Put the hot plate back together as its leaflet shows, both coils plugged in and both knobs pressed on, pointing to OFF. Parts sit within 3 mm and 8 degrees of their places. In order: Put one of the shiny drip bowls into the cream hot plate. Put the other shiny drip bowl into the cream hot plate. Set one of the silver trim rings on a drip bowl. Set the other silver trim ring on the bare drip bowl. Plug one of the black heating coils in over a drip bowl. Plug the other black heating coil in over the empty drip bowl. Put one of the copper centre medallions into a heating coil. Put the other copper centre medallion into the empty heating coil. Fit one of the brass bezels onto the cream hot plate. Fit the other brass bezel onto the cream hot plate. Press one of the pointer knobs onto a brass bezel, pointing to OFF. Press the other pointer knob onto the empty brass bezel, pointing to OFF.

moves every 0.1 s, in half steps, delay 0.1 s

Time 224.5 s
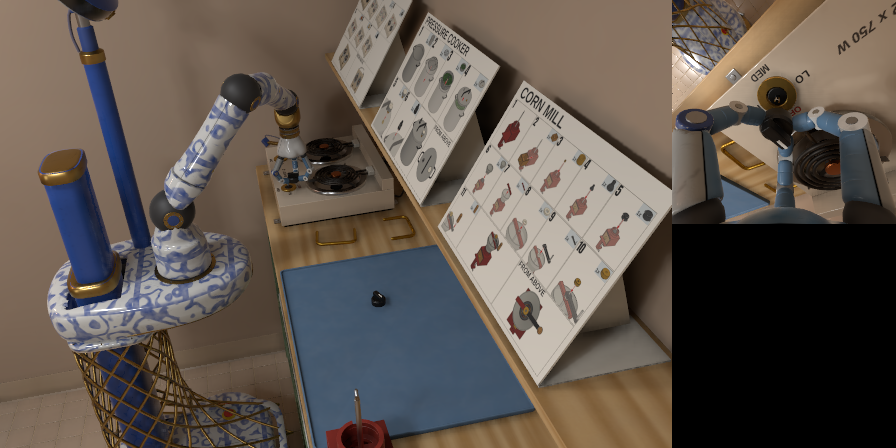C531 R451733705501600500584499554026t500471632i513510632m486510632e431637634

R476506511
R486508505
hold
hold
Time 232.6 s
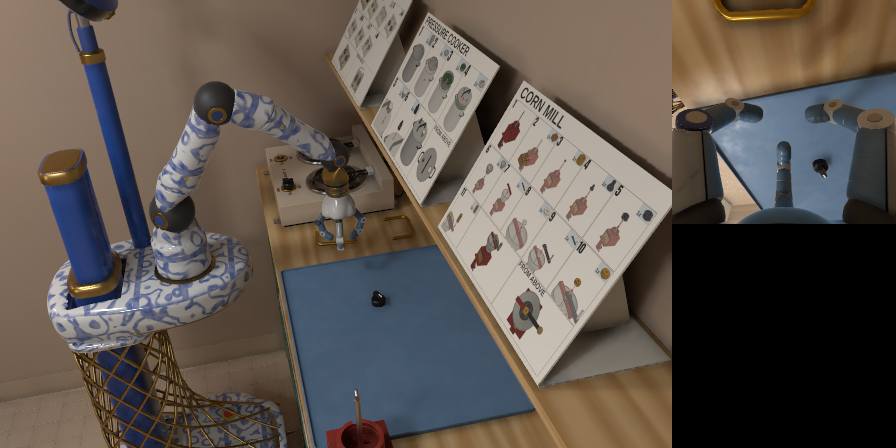C531 R485740621500600500584500445050t500467634i529517634m472516634e423630599

R542514409497538499500e522524465
R544514408499538498500
R544514408499538498500
R543514410500536500500
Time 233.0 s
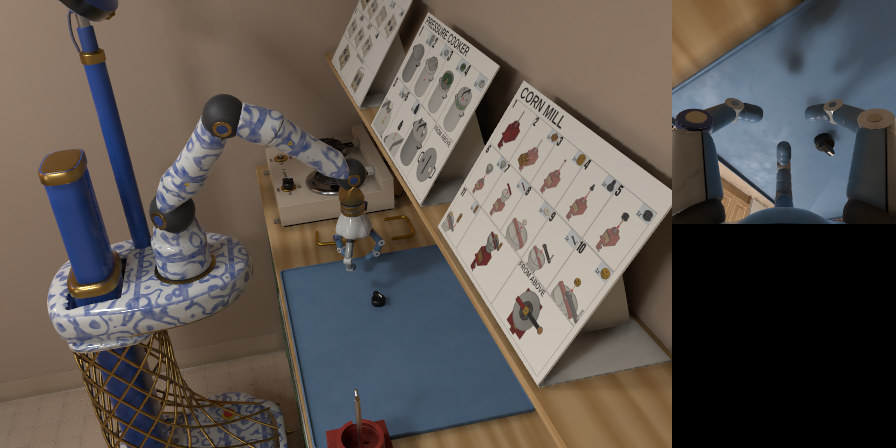C531 R494743601500600500566500424050t500467634i529517634m472516634e428635592

R542516413500532500500
R539518418499526498500
R530518434499516498500
R523514455
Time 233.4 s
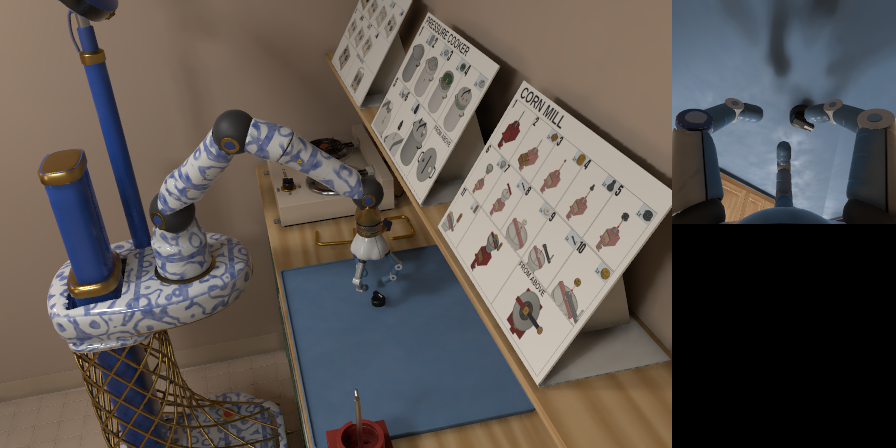C531 R503747581499600500545501411050t500467634i529517634m472516634e435643584

R511508478
R504502492
hold
hold
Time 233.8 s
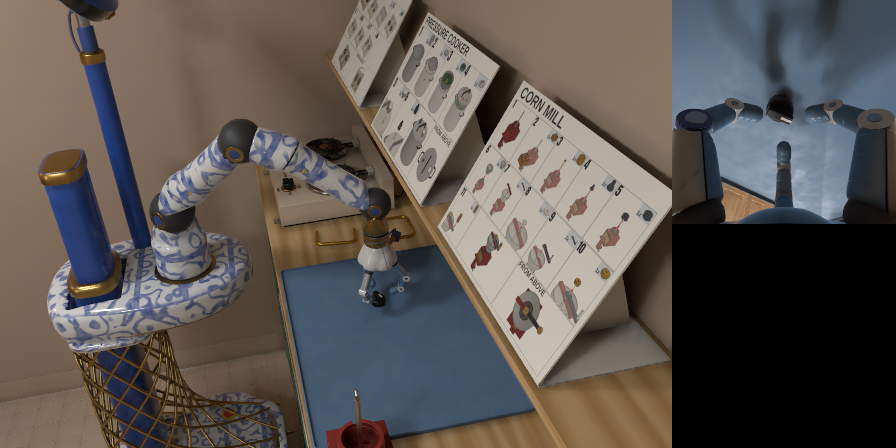C531 R506749577500600500544500410050t500467634i529517634m472516634e436645583

R498518504e504506495
R497536507e510514493
R498542504e514518493
R500534500e512514497
